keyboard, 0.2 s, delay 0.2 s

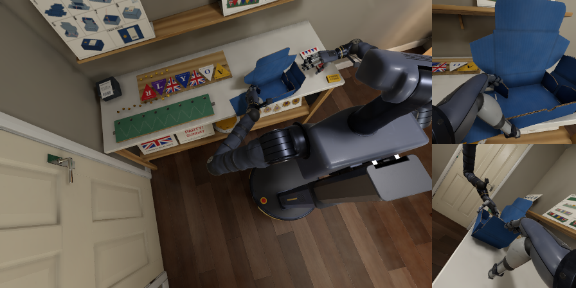R 447 958 742, -58 81 -12, -79 -59 -17, 96, tips 16 -13 123, 21 106 124, 4 106 125, -12 107 122, -28 104 103. L 161 1003 620, 52 74 43, 44 20 -88, 96, tips 15 17 121, 21 -110 121, 4 -110 123, -13 -111 119, -28 -108 99. Base. Camera 1806, -10 94 32, 99 10 0

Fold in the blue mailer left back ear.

R> a20 f4 s6 k1 j1 x1
